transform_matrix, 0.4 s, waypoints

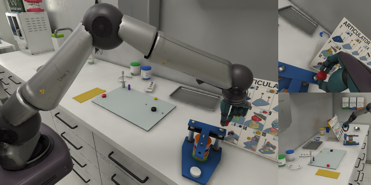R 574 -417 165, -1 0 -100, 100 -6 -1, 22, tips 15 28 124, 24 65 125, 6 65 125, -10 43 57, -22 41 52. Base. Camera -4 -484 549, 68 56 -48, 63 -77 -1
matrix: 0.061 0.998 -0.006 0.574 0.998 -0.061 0.001 -0.417 0.000 -0.006 -1.000 0.165; gripper: 0.022; thumb: 0.015 0.028 0.124; index: 0.024 0.065 0.125; middle: 0.006 0.065 0.125; ring: -0.010 0.043 0.057; little: -0.022 0.041 0.052
base: 0.000 0.000 0.000

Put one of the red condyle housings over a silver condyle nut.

matrix: 0.061 0.998 -0.006 0.573 0.998 -0.061 0.001 -0.415 0.000 -0.006 -1.000 0.152; gripper: 0.008; thumb: 0.015 0.035 0.122; index: 0.023 0.061 0.124; middle: 0.006 0.063 0.124; little: -0.021 0.041 0.053
base: 0.000 -0.001 0.000
